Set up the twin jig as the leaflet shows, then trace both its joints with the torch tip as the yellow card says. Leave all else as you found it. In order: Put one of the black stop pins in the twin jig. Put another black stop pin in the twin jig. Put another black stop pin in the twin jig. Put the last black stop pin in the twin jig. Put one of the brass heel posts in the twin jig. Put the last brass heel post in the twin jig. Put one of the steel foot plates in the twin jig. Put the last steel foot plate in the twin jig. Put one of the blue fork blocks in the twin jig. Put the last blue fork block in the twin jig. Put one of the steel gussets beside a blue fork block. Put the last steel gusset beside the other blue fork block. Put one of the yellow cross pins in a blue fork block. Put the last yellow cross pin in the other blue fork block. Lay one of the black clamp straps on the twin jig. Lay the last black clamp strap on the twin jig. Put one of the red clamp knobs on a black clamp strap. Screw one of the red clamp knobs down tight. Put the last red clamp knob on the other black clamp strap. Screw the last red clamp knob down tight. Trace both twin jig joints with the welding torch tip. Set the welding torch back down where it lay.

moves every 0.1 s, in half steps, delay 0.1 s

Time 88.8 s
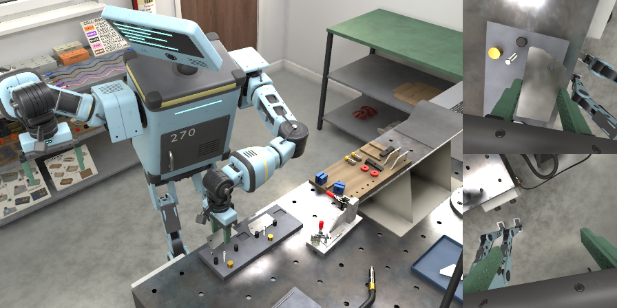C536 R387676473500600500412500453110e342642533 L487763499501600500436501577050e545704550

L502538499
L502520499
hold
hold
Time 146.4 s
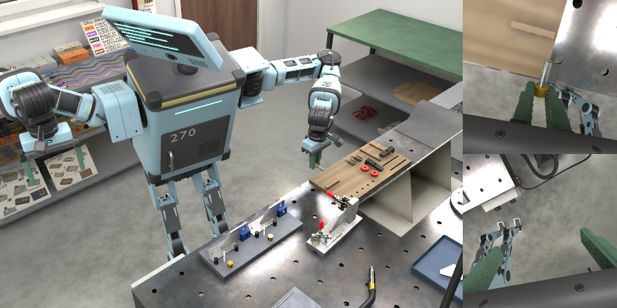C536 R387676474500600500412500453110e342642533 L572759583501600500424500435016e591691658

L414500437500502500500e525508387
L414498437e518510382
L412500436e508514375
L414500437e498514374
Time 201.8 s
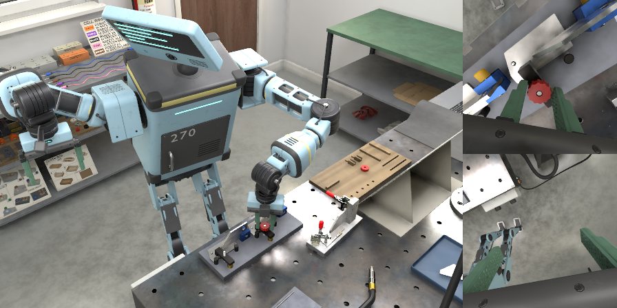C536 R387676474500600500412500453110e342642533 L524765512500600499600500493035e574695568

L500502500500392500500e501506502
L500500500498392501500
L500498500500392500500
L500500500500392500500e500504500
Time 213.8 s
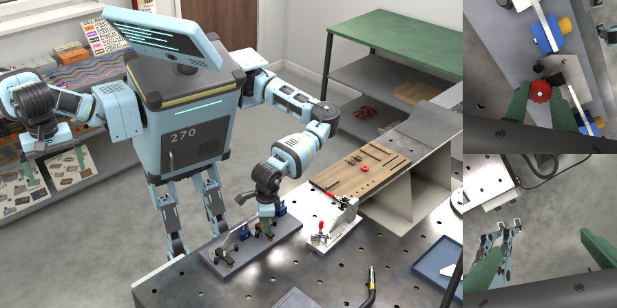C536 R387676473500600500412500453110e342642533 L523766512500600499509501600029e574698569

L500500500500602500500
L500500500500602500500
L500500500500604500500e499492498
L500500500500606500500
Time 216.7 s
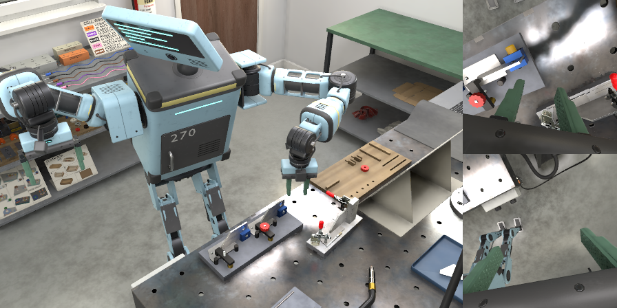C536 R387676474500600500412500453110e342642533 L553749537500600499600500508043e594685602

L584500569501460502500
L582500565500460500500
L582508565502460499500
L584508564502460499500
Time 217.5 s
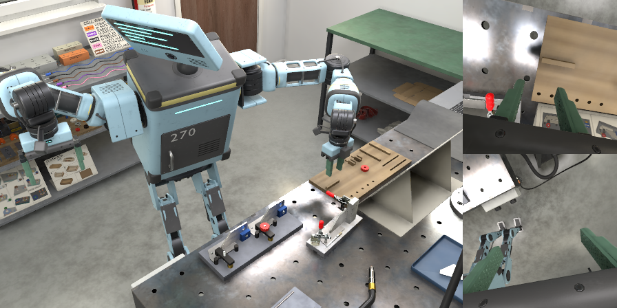C536 R387676473500600500412500453110e342642533 L590751568500600499577501564043e595689644

L582520565502460499500
L584522564499460498500
L584524564499460498500
L582526565500460500500
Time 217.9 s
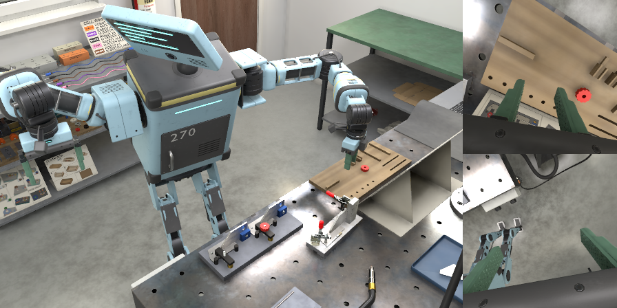C536 R387676473500600500412500453110e342642533 L608755583500600499553501585043e591690657

L573530559500462500500
L563532551502468499500
L540536531502482499500
L518534512
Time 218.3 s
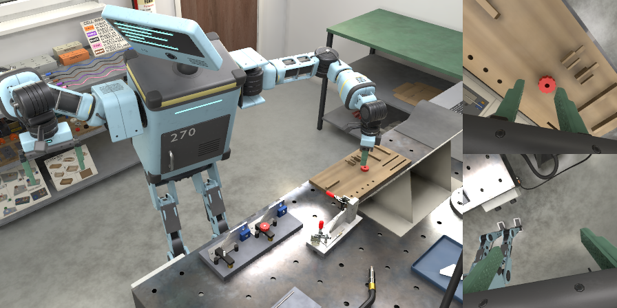C536 R387676474500600500412500453110e342642533 L624762596500600500527500596043e589690662

L504522502
L500506500499500498500
hold
hold
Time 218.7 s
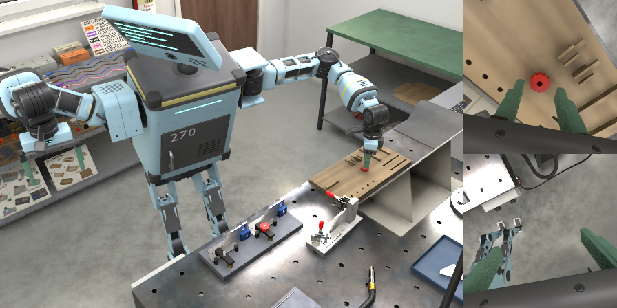C536 R387676473500600500412500453110e342642533 L627767598501600499525500597043e589690662

L500512500
L500524500
L500528500
L499526498
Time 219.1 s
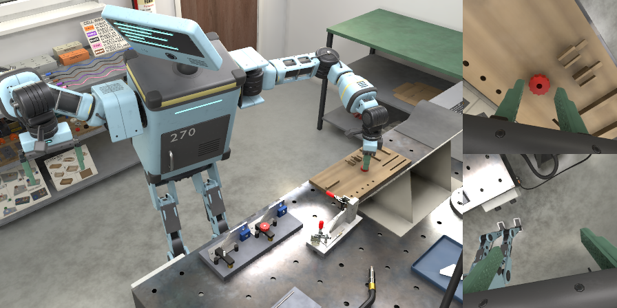C536 R387676473500600500412500453110e342642533 L627769598501600499525500597043e589691662

L500520500
L500512500500500500460
L500504500500500500460
L500500500500500500462
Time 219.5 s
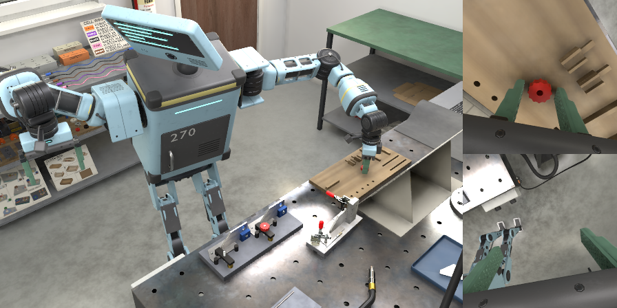C536 R387676473500600500412500453110e342642533 L627773598501600499525500597038e590691660

hold
L500496500
L499480498
L495462496500498500500
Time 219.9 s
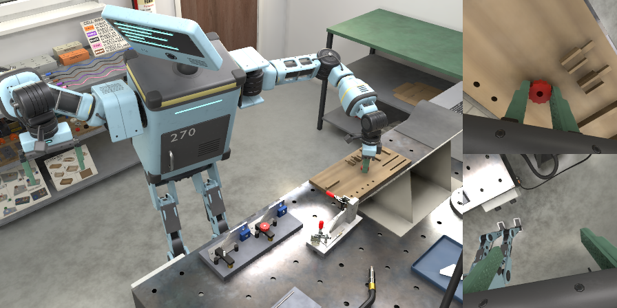C536 R387676473500600500412500453110e342642533 L626773598501600499525500597029e590691661

L482454488500488500500
L466454475500476500500
L447462456501458502500
L429470441501442502500
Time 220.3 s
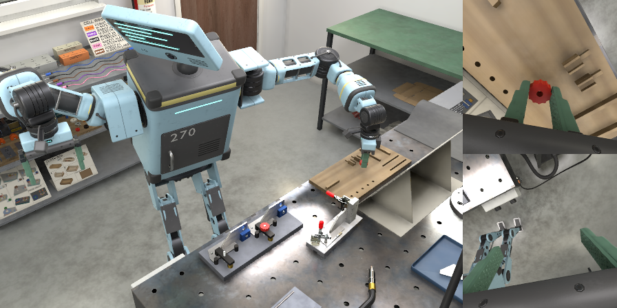C536 R387676474500600500412500453110e342642533 L623764595501600499516501599029e589690662

L421474435500436500500
L418474435500434500500
L418472435501434502500
L416472436499434503500
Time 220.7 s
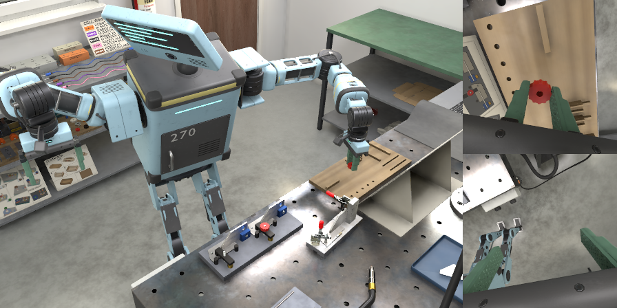C536 R387676473500600500412500453110e342642533 L606758581501600499470501595029e592690656

L418474435498436501500e516496441
L418474435500434500500e515492430
L418472435501434502500
L418476435499436503500
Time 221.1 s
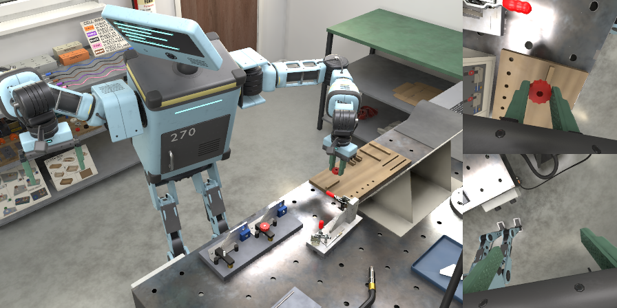C536 R387676474500600500412500453110e342642533 L588752566501600499428501570029e596690643

L422484437500438500500
L423490439500442500500
L425496442500440500500e497496416
L426502439498438501500e490496410
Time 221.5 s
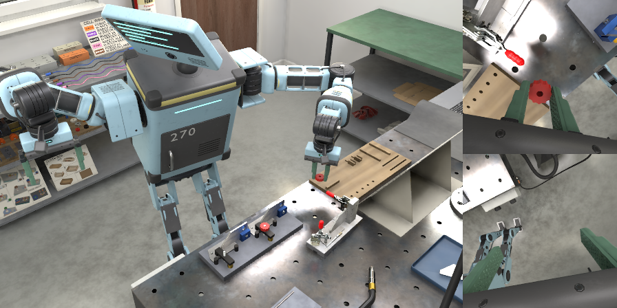C536 R387676473500600500412500453110e342642533 L571748552501600500405501530029e597690624

L421504435498434501500e484500405
L417506433498432501500e477504400
L416504431498432501500e468504401
L415506434500434500500e460506401
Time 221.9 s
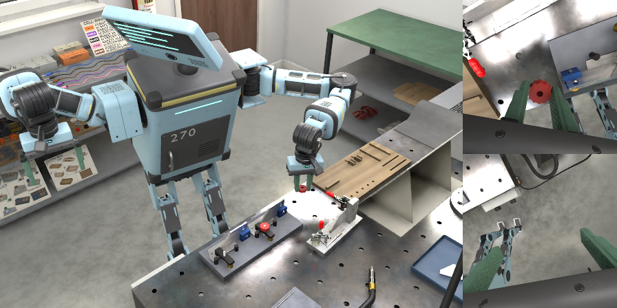C536 R387676473500600500412500453110e342642533 L554748537501600499402500481029e594690603

L415504434500434500500e454506406
L414508432498432501500e448508407
L416506431498430501500
L418506435500428500500
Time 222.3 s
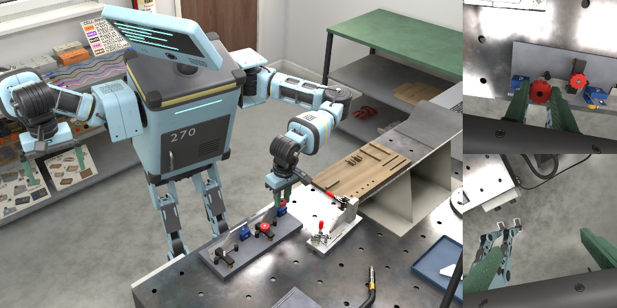C536 R387676473500600500412500453110e342642533 L535750522500600500423500436029e584691581

L417504433498432501500
L415506434498436501500
L415508434498438501500e418504432
L416508431497436499500e412502436
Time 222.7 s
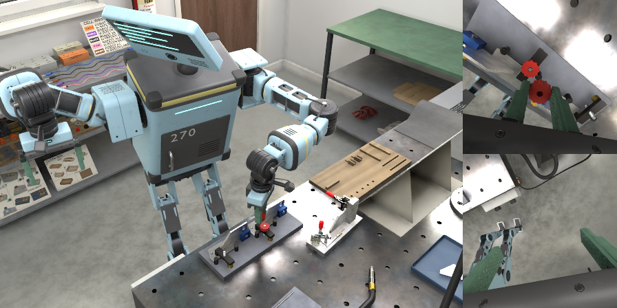C536 R387676474500600500412500453110e342642533 L517751507500600500465500406029e569693564

L416506431497434499500e406504442
L418508435500434500500e402508450
L427514441498442501500e407510461
L442524452497454499500e422514473
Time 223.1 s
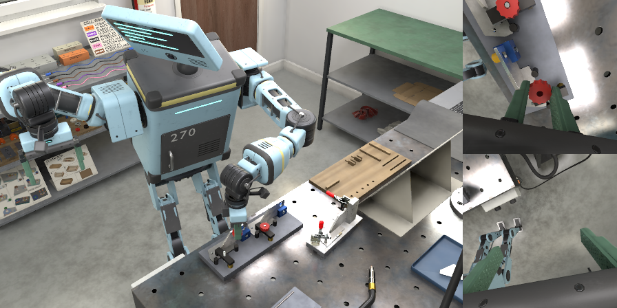C536 R387676473500600500412500453110e342642533 L499753492500600500514500401029e548694550

L468532473497472499500e454516485
L492536491
L503522498
hold
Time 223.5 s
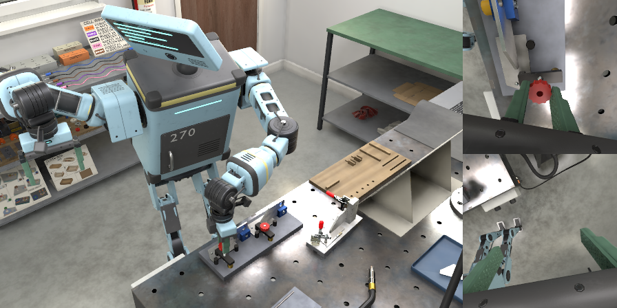C536 R387676473500600500412500453110e342642533 L491760485500600499536499407029e537698547

hold
hold
L500502500
L500508500
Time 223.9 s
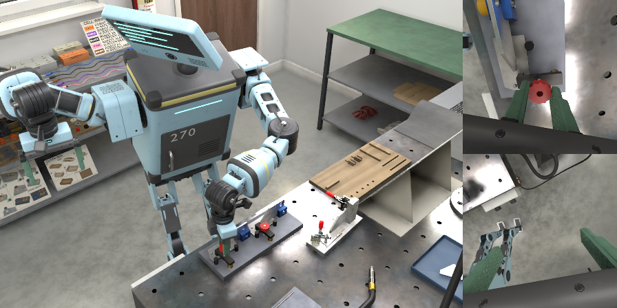C536 R387676473500600500412500453110e342642533 L491760485500600499535499407029e537698547

L500512500
L500512500
L500510500
L500510500
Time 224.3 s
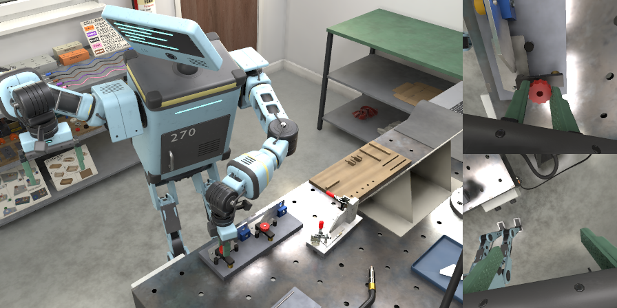C536 R387676473500600500412500453110e342642533 L491762485500600499535499406029e537700547

L500510500
L500510500
L500508500
hold
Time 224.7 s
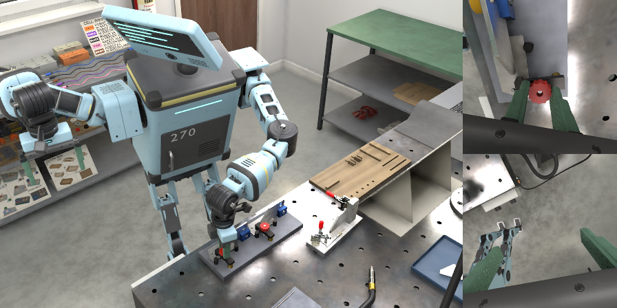C536 R387676473500600500412500453110e342642533 L491764485500600499535499406029e536701547

hold
L500502500500546500500
L500502500500590500500
L500502500500606500500e499492498
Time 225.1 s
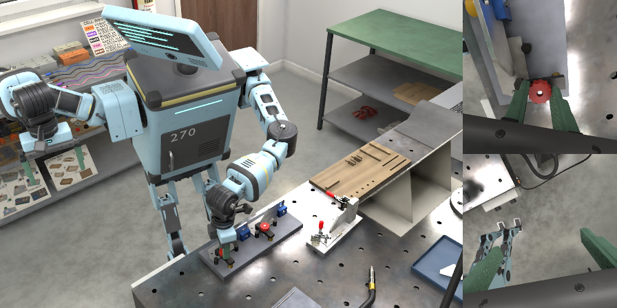C536 R387676474500600500412500453110e342642533 L491765485500600499522499402029e536701547

L500502500500608500500
L500502500500608500500
L500502500500608500500
L500502500500608500500e499494498
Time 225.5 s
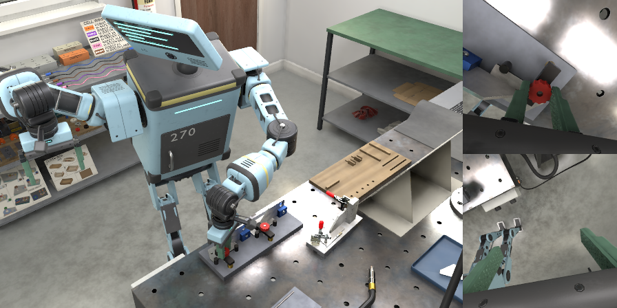C536 R387676474500600500412500453110e342642533 L491765485500600499445499417029e536700547

L500502500499608498500
L500502500499608498500
L500502500500610500500
L500502500500610500500e499494498
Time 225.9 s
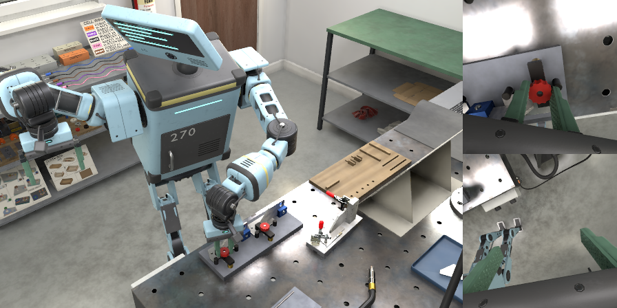C536 R387676474500600500412500453110e342642533 L491765485500600499401500483029e536700547

L500502500499608498500
L500502500499608498500
L500502500499608498500
L500502500499608498500e499494498
